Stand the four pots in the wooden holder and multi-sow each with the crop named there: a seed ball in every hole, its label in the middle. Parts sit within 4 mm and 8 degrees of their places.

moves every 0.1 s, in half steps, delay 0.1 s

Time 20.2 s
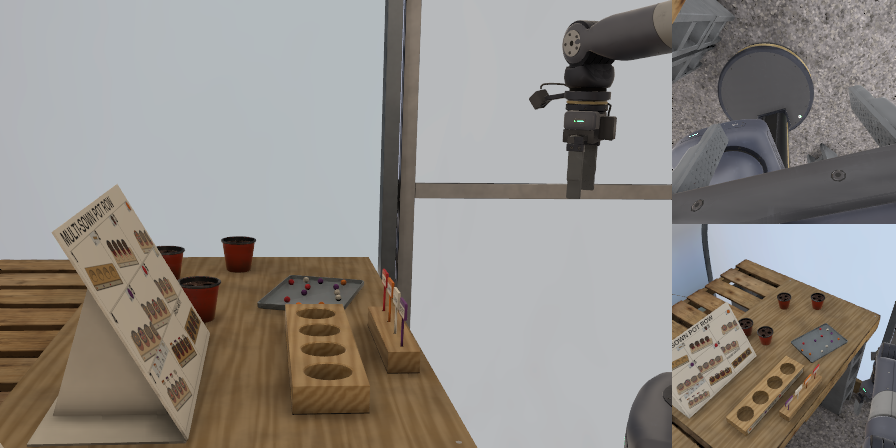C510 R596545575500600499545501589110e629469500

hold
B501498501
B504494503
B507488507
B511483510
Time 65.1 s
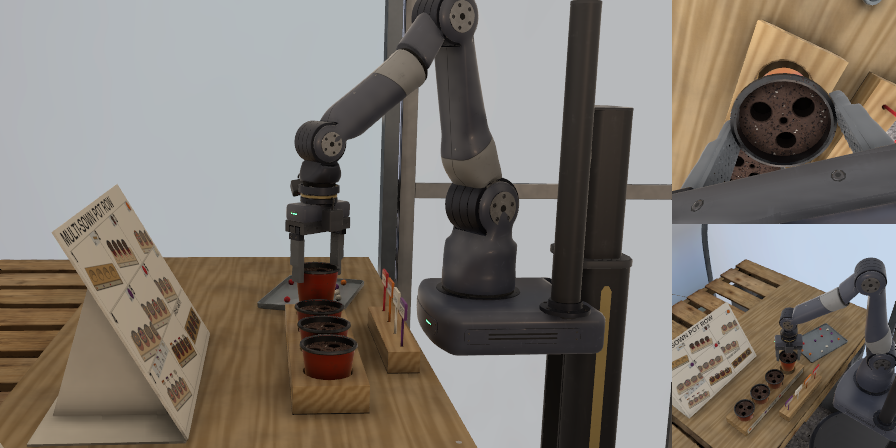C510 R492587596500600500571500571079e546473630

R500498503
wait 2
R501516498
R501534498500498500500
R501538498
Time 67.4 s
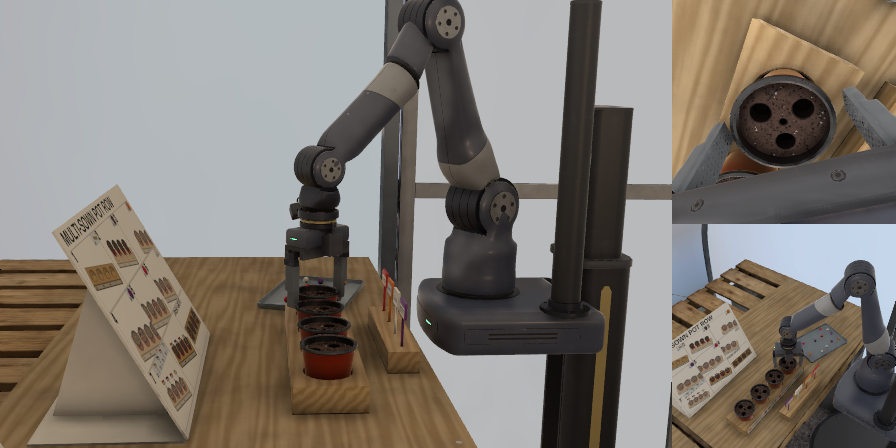C510 R492597595500600500570500571100e540476626

R502476501
R502462501
R502454501
R500458503
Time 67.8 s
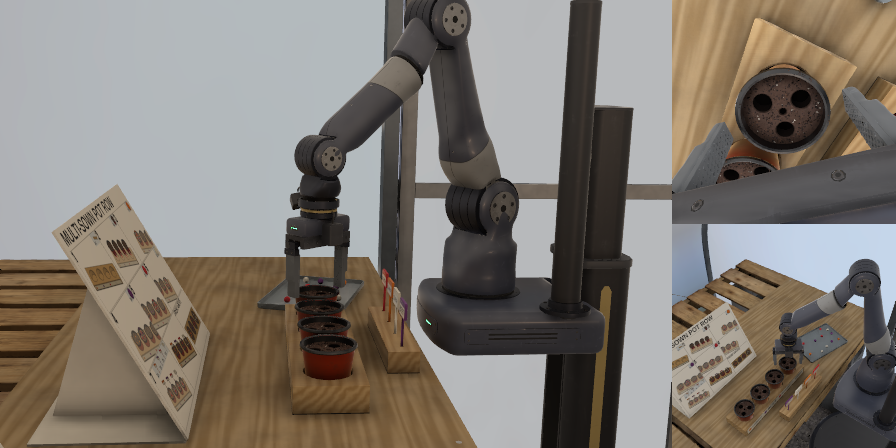C510 R492590595500600500570500571100e544474629

R500478503
hold
R500500500
hold
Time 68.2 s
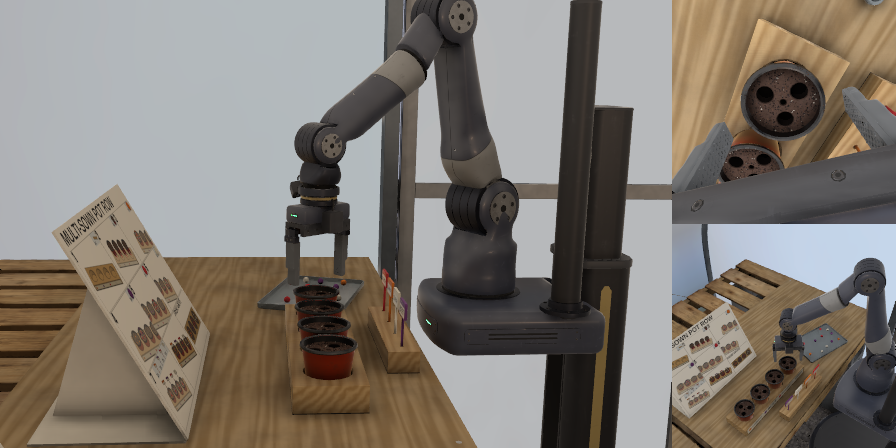C510 R492588595500600500570500571100e546474630

R502492504500500500460
R504472514500500500460
R506458532500498500460
R511458560500494500460
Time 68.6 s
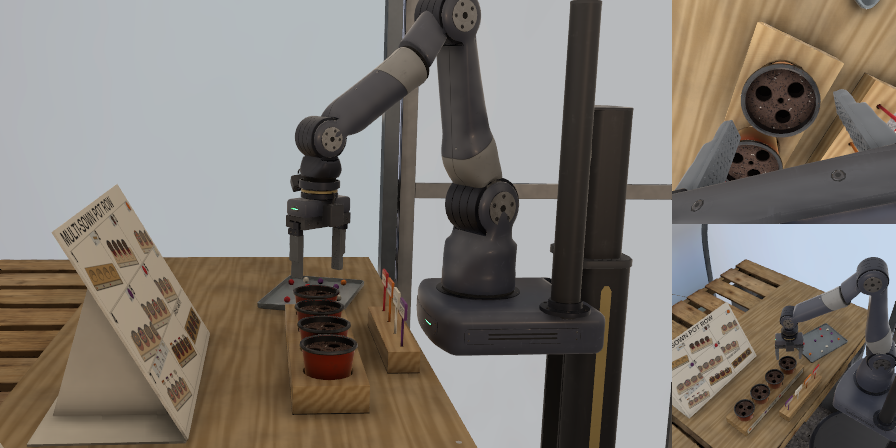C510 R493582598500600500570500572077e550472633

R515464585500490500460
R516478597500486500460
R518490601500484500461
R519500602501482498500
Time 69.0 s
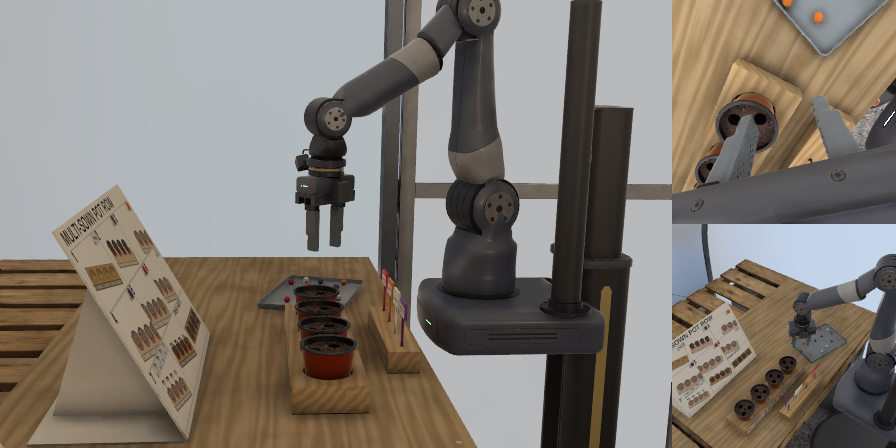C510 R495577618500600499562501578041e561469642

R519506605503482500500
R518512604503484500500
R519518602501484498500
R516522600501482498500
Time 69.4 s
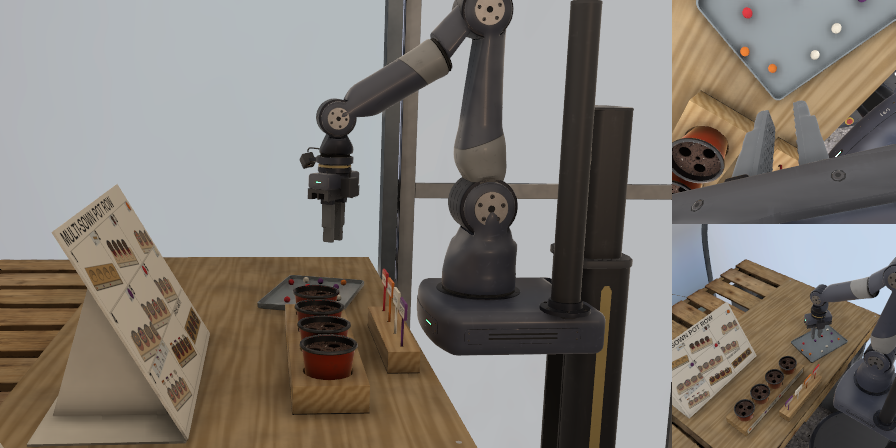C510 R499579638500600499553501585020e565469645

R516526600503482500500
R518534601503482500500
R517540595503482500500
R516548591503484500500
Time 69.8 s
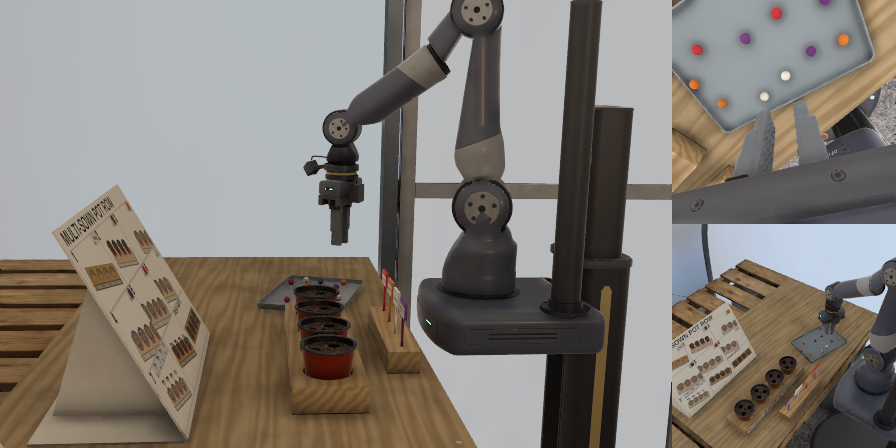C510 R502585659500600499541501591020e563469647

R514556584503486500500
R512564572503488500500
R509566553503490500500
R506558532
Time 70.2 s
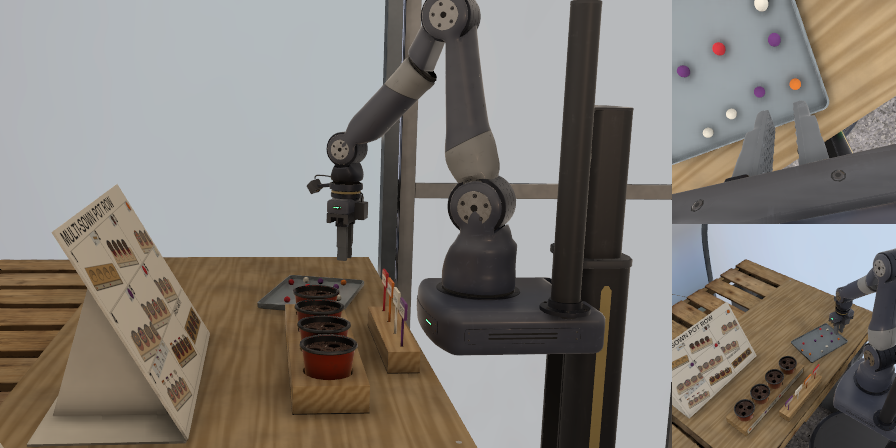C510 R505600677500600500531500595020e549472656

R502538513
R500518503500500500500
hold
hold
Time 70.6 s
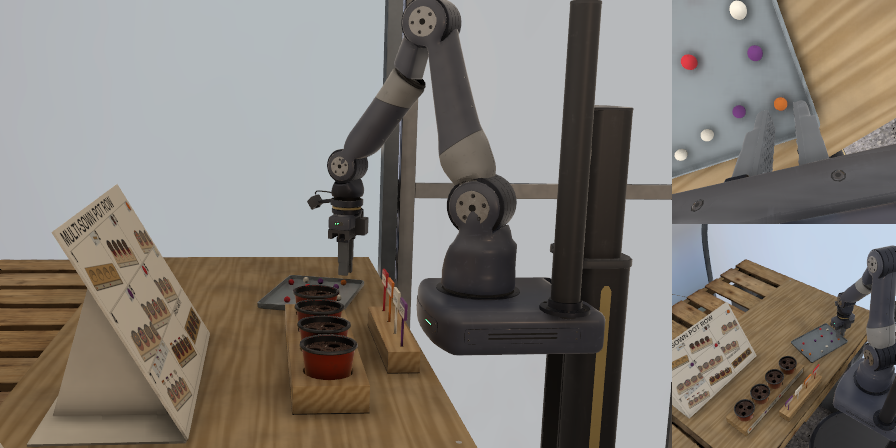C510 R505605679500600500530500595020e544474659

R501512498
R501524496
R500526497
R500520500
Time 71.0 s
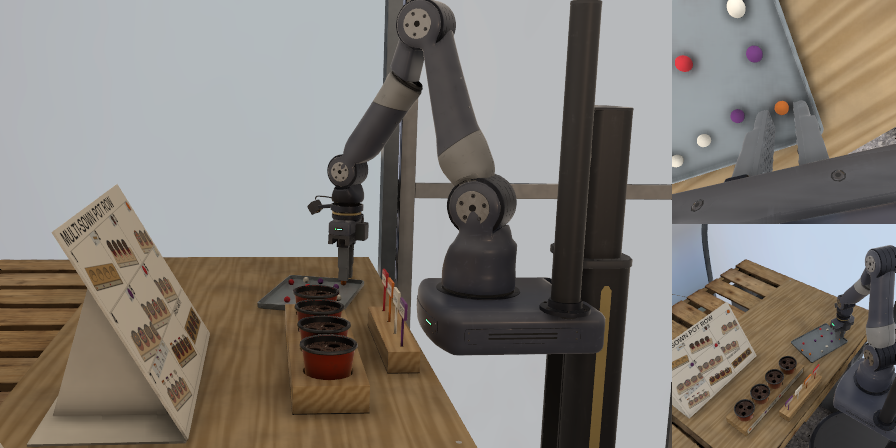C510 R505608678500600500530500595020e541475660

R503514500
R501504498
hold
hold
hold
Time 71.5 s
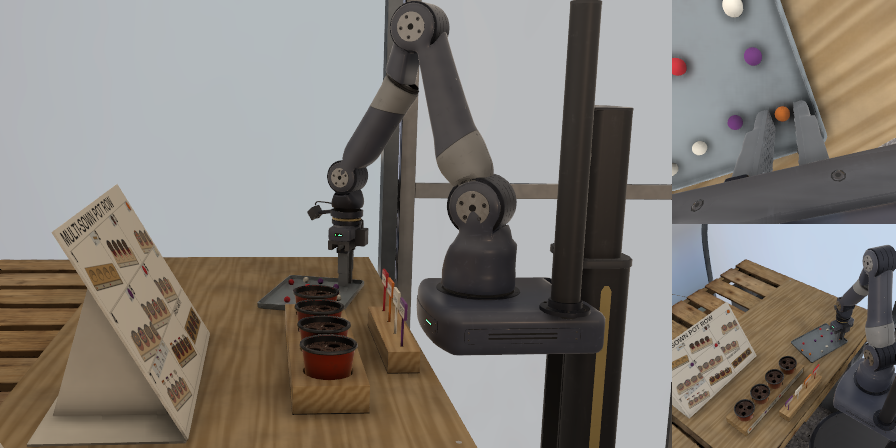C510 R505611678500600500530500595020e538476662

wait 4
R500500500500500500489
hold
hold
hold
R501486498
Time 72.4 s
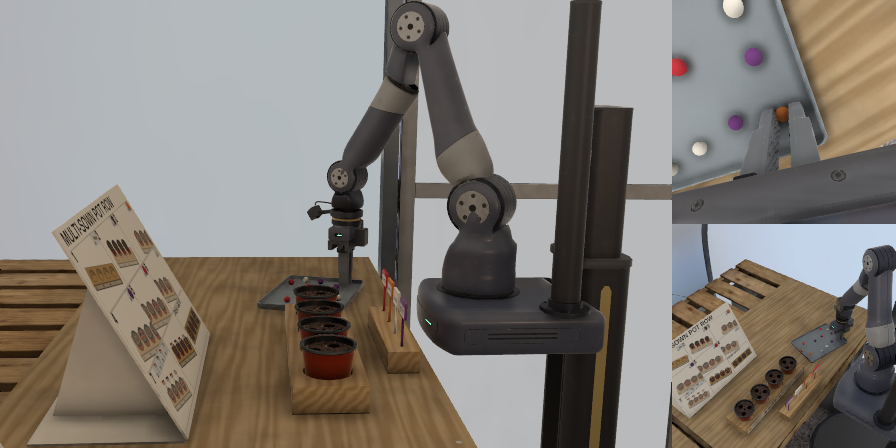C510 R505611678500600500530500595012e538476662

R501462496
R500438482
R497424458500498500500
R494424434500496500500
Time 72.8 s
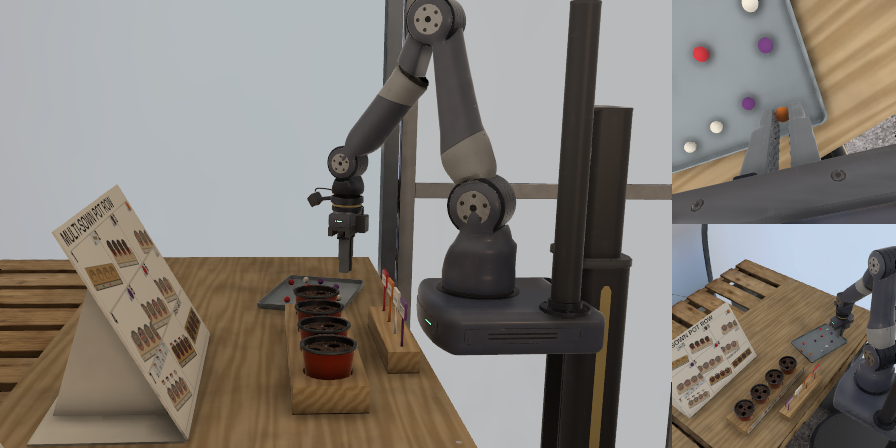C510 R505598673500600500530500595012e550471654

R493436417500494500500
R493446406500494500500
R491454401497492500500
R491460399497492500500
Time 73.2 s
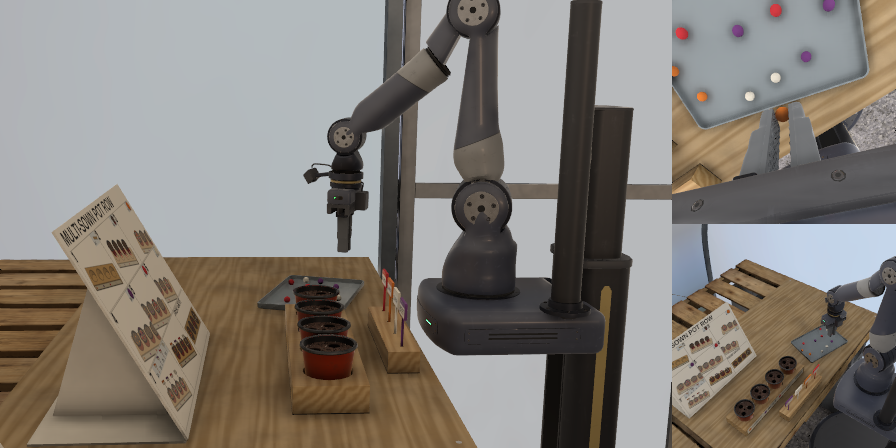C510 R504586653500600501525499597012e564469646

R489466397497492500500
R489470394497490500500
R490474393498490499500
R490478393498492499500
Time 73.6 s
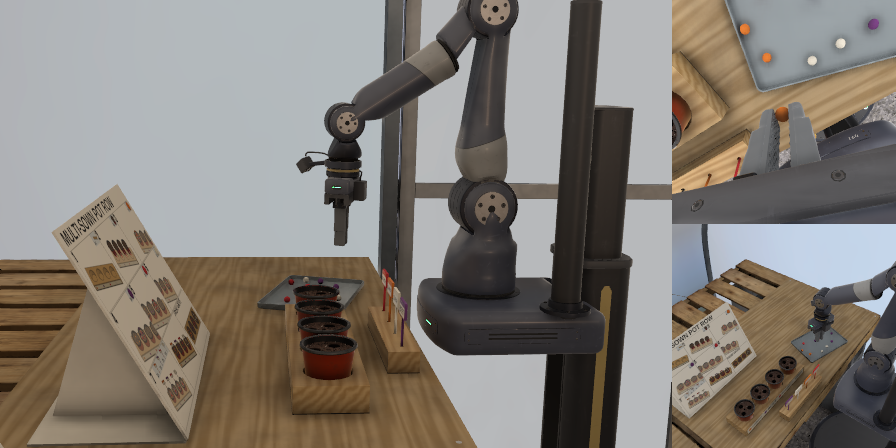C510 R502579631500600501518499598012e567469645

R490482390497492500500
R490484393497492500500
R490486393498492499500
R490488393498492499500
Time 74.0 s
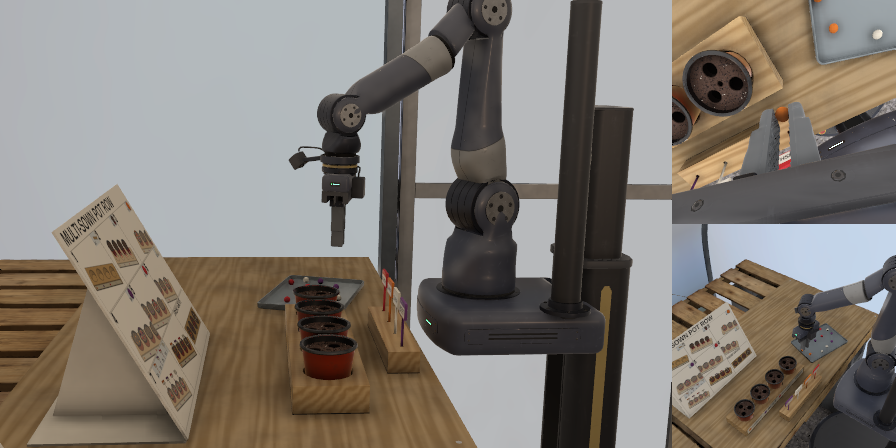C510 R500575607500600501513499599012e562469641

R490492387497490500500
R490494390497490500500
R490496393498492499500
R490498390497492500500
